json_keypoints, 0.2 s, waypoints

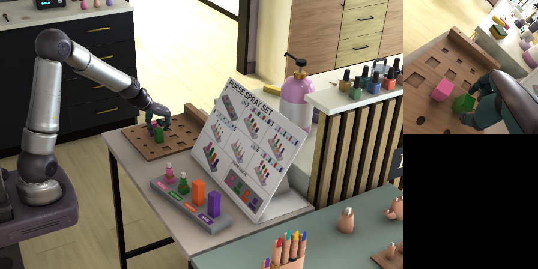R 531 205 62, 0 0 -100, 100 6 0, 24, tips 15 20 125, 15 74 125, 6 43 74, -10 40 66, -22 39 60. Base. Camera -84 -1344 1033, 39 76 -51, 89 -45 1
{"arm": {"points": [531.3, 205.1, 181.9, 509.0, 203.8, 61.9, 552.8, 206.4, 61.8], "thumb": [15.0, 19.9, 124.6], "index": [15.2, 74.2, 125.4], "middle": [6.4, 43.5, 73.9], "ring": [-10.2, 40.0, 66.0], "little": [-21.6, 38.7, 59.7]}, "base": [0.0, 0.0, 0.000]}

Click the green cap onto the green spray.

{"arm": {"points": [531.3, 205.3, 181.4, 509.9, 204.0, 61.5, 551.9, 206.5, 61.4], "thumb": [15.0, 22.9, 124.6], "index": [15.2, 71.6, 125.4], "middle": [6.4, 43.8, 73.4], "ring": [-10.2, 40.0, 65.9], "little": [-21.3, 38.6, 59.8]}, "base": [-0.1, 0.1, 0.000]}
